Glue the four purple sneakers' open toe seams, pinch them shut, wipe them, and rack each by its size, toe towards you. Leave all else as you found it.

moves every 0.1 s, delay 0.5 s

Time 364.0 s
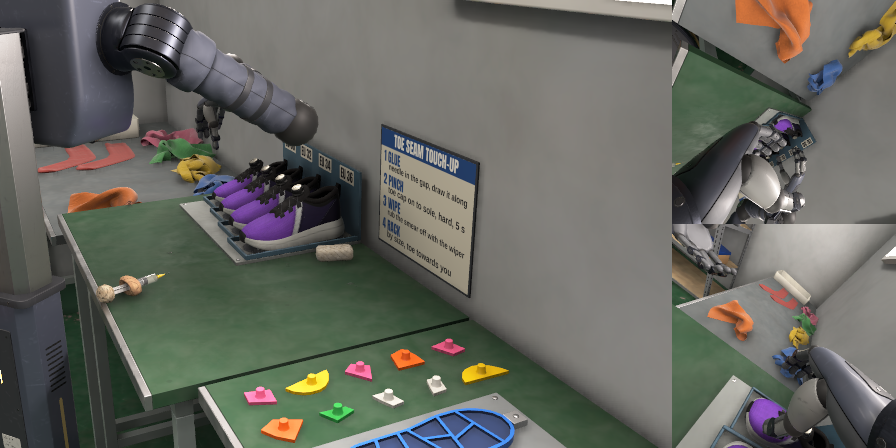C520 R421611719496600507452492587077t515501624i521593625m504593625r488593622l473594607e480581631 L349597729591467526466406500072t515497624i521410625m504410625r487409622l472407608e250579651

hold
hold
hold
hold
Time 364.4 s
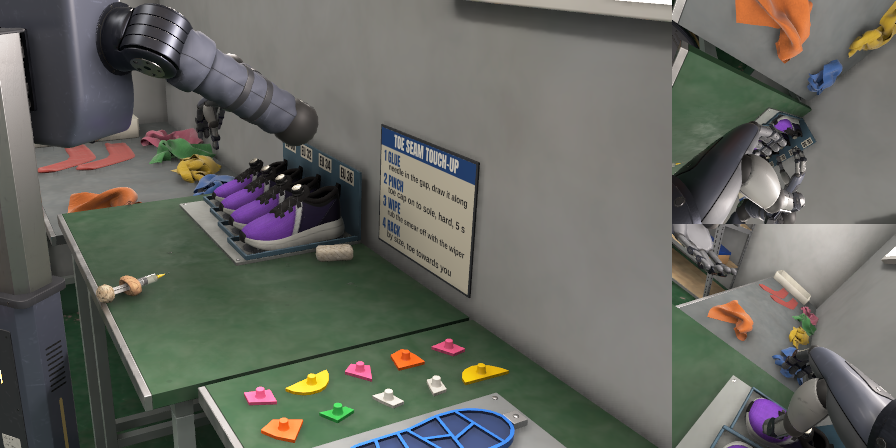C520 R421611719496600507452492587077t515501624i521593625m504593625r488593622l473594607e480581631 L349597729591467526466406500072t515497624i521410625m504410625r487409622l472407608e250579651

hold
hold
hold
hold
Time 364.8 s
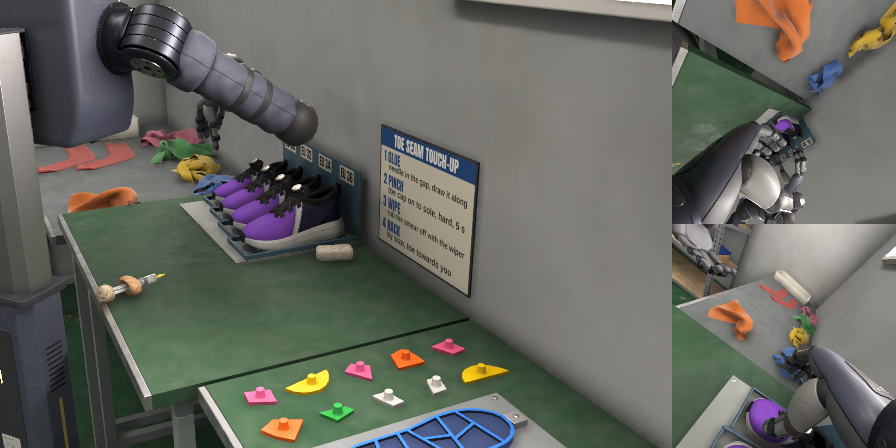C520 R421611719496600507452492587077t515501624i521593625m504593625r488593622l473594607e480581631 L349597729591467526466406500072t515497624i521410625m504410625r487409622l472407608e250579651

done
